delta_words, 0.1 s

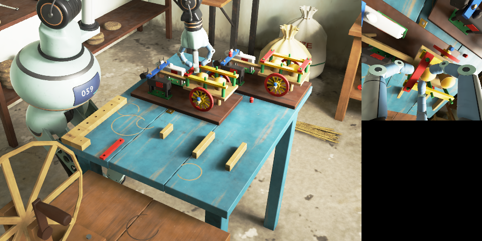R 51 719 1317, 9 100 1, 86 -7 -51, 36, tips 0 -26 132, 22 13 132, -22 13 132. Base. Camera 849, 0 58 81, 100 1 0

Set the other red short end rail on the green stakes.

R left 5 up 17 near 5 tipaway 0 open 1t500500500i500500500m500500500
